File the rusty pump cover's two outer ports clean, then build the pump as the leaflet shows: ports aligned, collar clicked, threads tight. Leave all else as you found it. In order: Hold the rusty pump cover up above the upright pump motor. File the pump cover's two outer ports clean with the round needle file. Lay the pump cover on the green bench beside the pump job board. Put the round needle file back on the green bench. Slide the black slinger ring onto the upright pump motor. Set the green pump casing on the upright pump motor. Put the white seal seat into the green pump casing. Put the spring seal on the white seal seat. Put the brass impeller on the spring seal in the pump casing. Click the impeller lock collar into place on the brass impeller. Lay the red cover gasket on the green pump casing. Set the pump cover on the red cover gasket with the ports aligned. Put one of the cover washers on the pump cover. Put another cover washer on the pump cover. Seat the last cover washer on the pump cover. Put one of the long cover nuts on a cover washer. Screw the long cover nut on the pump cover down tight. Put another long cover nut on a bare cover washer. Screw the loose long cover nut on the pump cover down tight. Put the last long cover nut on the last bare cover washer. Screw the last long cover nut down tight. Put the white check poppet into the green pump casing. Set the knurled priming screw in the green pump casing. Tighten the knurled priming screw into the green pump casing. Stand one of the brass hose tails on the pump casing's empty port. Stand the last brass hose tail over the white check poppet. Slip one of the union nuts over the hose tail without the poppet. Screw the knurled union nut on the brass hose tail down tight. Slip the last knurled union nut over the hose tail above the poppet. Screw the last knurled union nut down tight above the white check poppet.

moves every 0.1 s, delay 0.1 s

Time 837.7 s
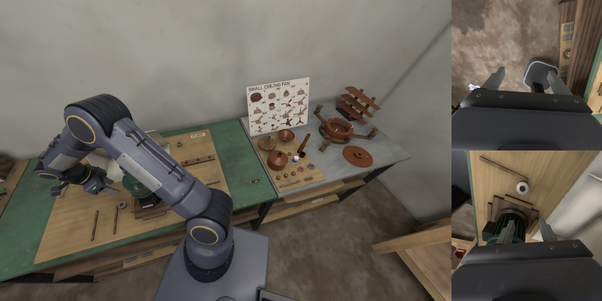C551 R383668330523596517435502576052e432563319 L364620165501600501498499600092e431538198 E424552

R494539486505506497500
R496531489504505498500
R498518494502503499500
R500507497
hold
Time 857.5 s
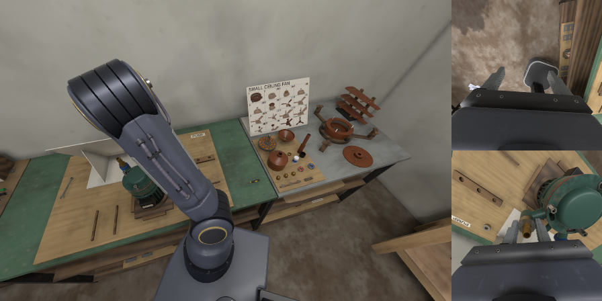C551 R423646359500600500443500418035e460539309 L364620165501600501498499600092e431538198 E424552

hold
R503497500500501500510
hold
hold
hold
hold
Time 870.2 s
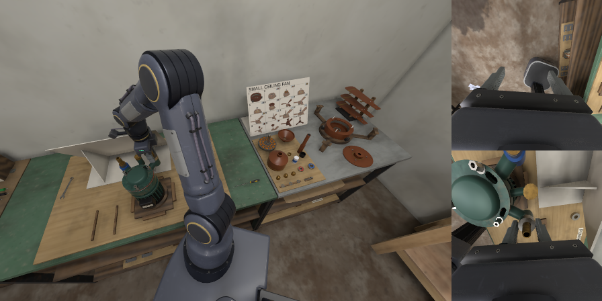C551 R423646359499600500498500600036e477540325 L364620165501600501498499600092e431538198 E424552

R504499499500557499500
R504499499499556499500
R504499499499557499500
R504499499499556500500
R504499499499556500500
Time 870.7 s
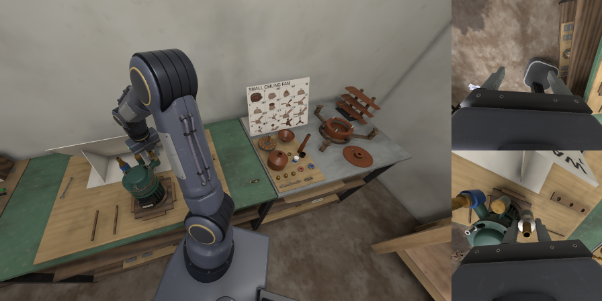C551 R423646359500600501584500554036e474539323 L364620165501600501498499600092e431538198 E424552

R504499499499557500500e491499491
R504499499499557500500
R503499500500557499500
R503499501500557499500
R504499501500559500500
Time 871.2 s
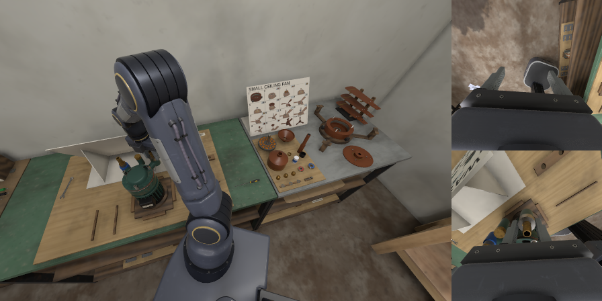C551 R423646359500600500590500457037e470538318 L364620165501600501498499600092e431538198 E424552

R504499500500558500500
R504499499500558500500
R503499498500558500500
R502500498500557500500
R502500499500554500500
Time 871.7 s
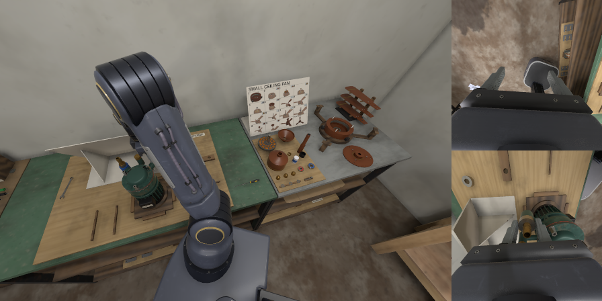C551 R424645359500600500510500400036e465538313 L364620165501600501498499600092e431538198 E424552

R501500499500535500500
hold
R501499500500505500500
hold
hold
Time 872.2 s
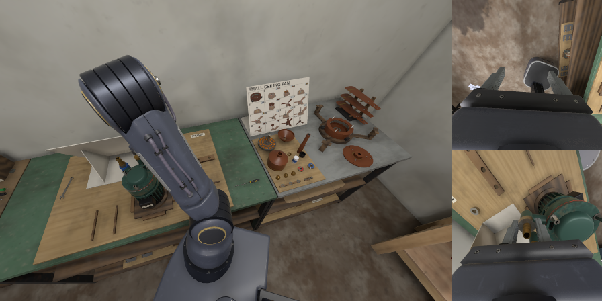C551 R424645359500600500481500402036e462538311 L364620165501600501498499600092e431538198 E424552

R501499500500503500510
R501499500500502500509
hold
hold
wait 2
R501498499
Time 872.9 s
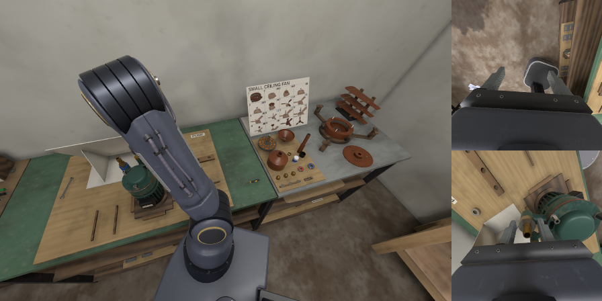C551 R424645359500600500479500402045e462538311 L364620165501600501498499600092e431538198 E424552

R501488499
R501476501500500500507
R502464508500499500500
R503459516500497500500
R505464529500493500500
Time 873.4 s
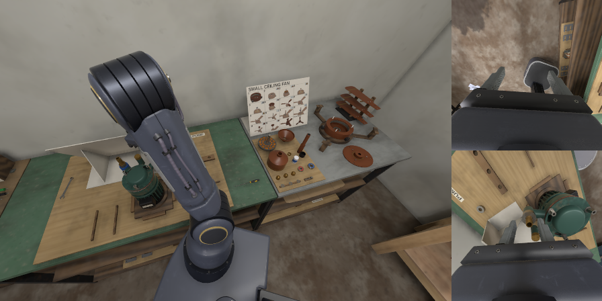C551 R424630364500600500482500402052e469536310 L364620165501600501498499600092e431538198 E424552

R506474541500490500500
R507485549500488500500
R507493551500487500500
R507501551500487500500
R507510549500488500500
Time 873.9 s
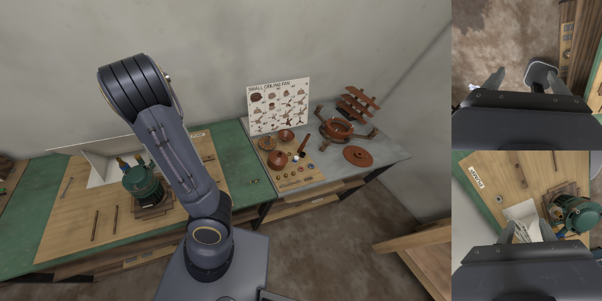C551 R427625388501600500503500400052e461542321 L364620165501600501498499600092e431539198 E424552

R506526538500491500500
R505540528501493501500
R504547521501495501500
R504548518501495500500
R503549518501495500500
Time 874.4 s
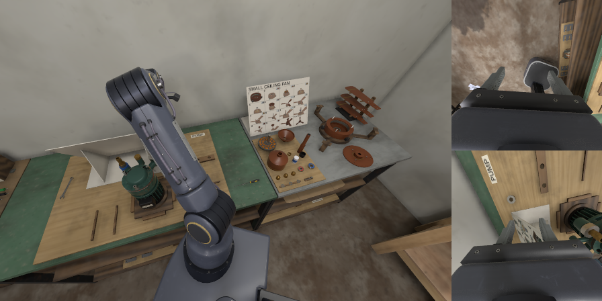C551 R430645403501600499516499401052e452556335 L364620165501600501498499600092e431538198 E424552

R502548519501495501500
R503549519500496501500
R504548519500496500500
R503546518501496500500
R502541516501496501500
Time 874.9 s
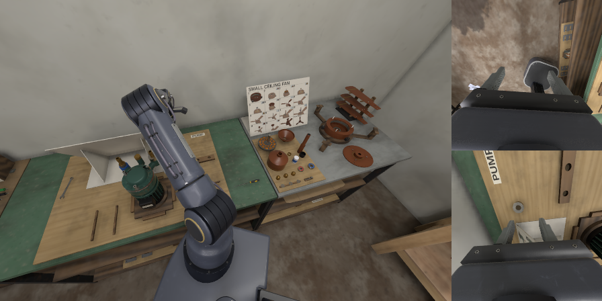C551 R431671414501600500524499403052e447573348 L364620165501600501498499600092e431538198 E424552

R502533512500496501500
R503524509
R502512504501499500500
hold
hold
